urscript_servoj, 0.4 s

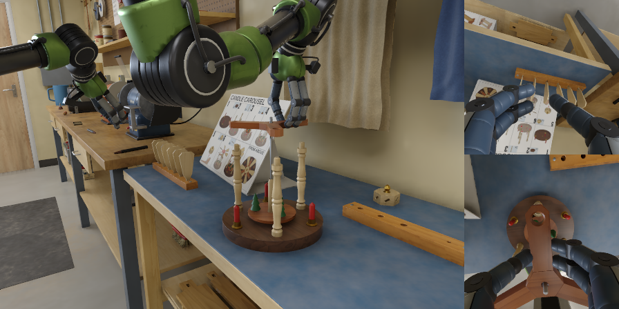R joints -2 14 101 37 -101 119, 542 -139 247, -4 -3 -100, -25 -97 3, 19, tips 0 -18 145, 12 18 146, -12 18 146. L joints 4 -34 136 -42 -74 -81, 359 309 232, 50 3 -87, -1 100 3, 17, tips 0 18 146, 12 -17 146, -12 -17 146. Torso joints 798. Base. Camera -72 -590 361, 68 69 -24, 71 -70 -3
servoj([-0.0420, 0.2366, 1.7672, 0.6523, -1.7599, 2.0805]) # right
rq_move(217) # right
set_thumb([0.000, -0.018, 0.145]) # right
set_index([0.012, 0.018, 0.146]) # right
set_middle([-0.012, 0.018, 0.146]) # right
servoj([0.0640, -0.5854, 2.3748, -0.7272, -1.2968, -1.4199]) # left
rq_move(220) # left
set_thumb([0.000, 0.018, 0.146]) # left
set_index([0.012, -0.017, 0.146]) # left
set_middle([-0.012, -0.017, 0.146]) # left
set_torso([0.798])
set_base([0.000, 0.000, 0.0000])

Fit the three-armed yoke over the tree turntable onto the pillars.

servoj([-0.0416, 0.2273, 1.7441, 0.6489, -1.7334, 2.0597]) # right
rq_move(247) # right
set_thumb([0.000, 0.001, 0.137]) # right
set_index([0.012, 0.001, 0.139]) # right
set_middle([-0.012, 0.000, 0.139]) # right
rq_move(219) # left
set_index([0.012, -0.017, 0.147]) # left
set_middle([-0.012, -0.017, 0.147]) # left
set_base([0.000, 0.000, 0.0003])
